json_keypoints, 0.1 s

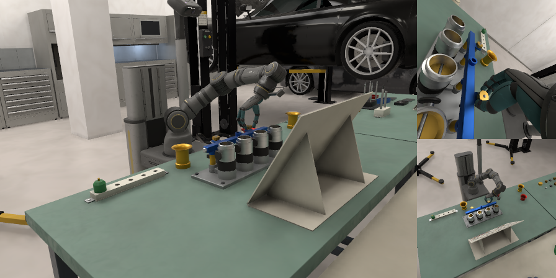R 454 28 123, 0 0 -100, -56 -83 0, 22, tips 14 22 104, 19 56 105, 3 57 106. Base. Camera 1188 -921 419, -68 68 -28, 71 70 -4
{"arm": {"points": [454.1, 27.7, 243.3, 466.0, 44.9, 123.4, 442.5, 10.5, 123.3], "thumb": [13.6, 22.2, 104.2], "index": [18.9, 55.5, 105.4], "middle": [3.4, 57.3, 105.9]}, "base": [0.0, 0.0, 0.000]}

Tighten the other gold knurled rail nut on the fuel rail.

{"arm": {"points": [453.0, 29.1, 244.0, 452.6, 54.6, 124.0, 453.7, 3.4, 124.0], "thumb": [13.6, 17.7, 104.2], "index": [17.9, 61.5, 105.4], "middle": [3.4, 61.6, 105.8]}, "base": [0.2, 0.1, 0.000]}
